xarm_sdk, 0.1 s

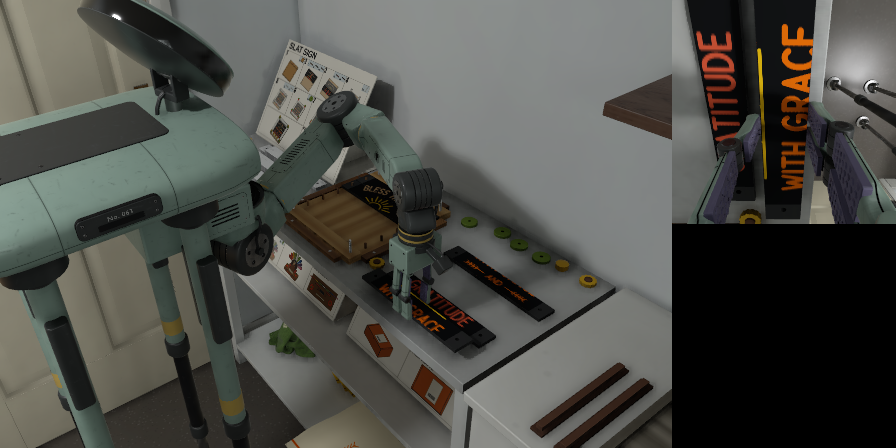R 452 -269 46, 0 0 -100, -100 0 0, 44. Base. Camera -186 -972 848, 46 70 -55, 81 -58 -5
arm.set_servo_cartesian([451.9, -268.8, 46.4, 179.8, -0.1, -90.2])
arm.set_gripper_position(312)
base.move(0.0, 0.0, 0.0)

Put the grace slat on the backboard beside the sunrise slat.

arm.set_servo_cartesian([480.1, -232.3, 67.6, 179.8, 0.0, -90.1])
arm.set_gripper_position(266)
